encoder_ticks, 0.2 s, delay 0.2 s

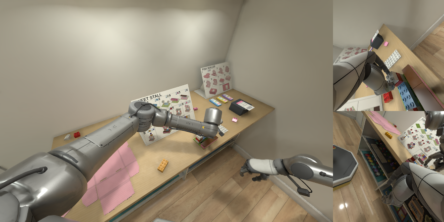R joints 32 89 -66 124 98 -29 -45, 434 -366 8, 0 -1 -100, 30 95 -1, 22, tips 14 24 134, 17 77 136, 7 47 80, -11 43 71. L joints 77 8 -88 75 37 -56 50, 683 -194 70, 22 20 -96, -69 73 -1, 14, tips 15 -29 134, 17 -70 135, 7 -49 68, -11 -47 60. Torso joints 715. Base. Head 9 40. Camera 139 10 643, 76 13 -64, 16 -99 0
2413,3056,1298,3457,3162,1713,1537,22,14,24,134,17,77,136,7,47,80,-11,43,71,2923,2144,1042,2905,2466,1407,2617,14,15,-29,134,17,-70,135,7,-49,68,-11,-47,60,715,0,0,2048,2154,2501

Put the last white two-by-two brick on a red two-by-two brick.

2413,3056,1298,3456,3163,1713,1536,22,14,24,134,16,78,136,7,47,80,-11,43,72,2922,2140,1041,2901,2464,1405,2618,0,18,-57,124,21,-43,124,7,-48,68,-11,-46,60,714,0,0,2048,2154,2501
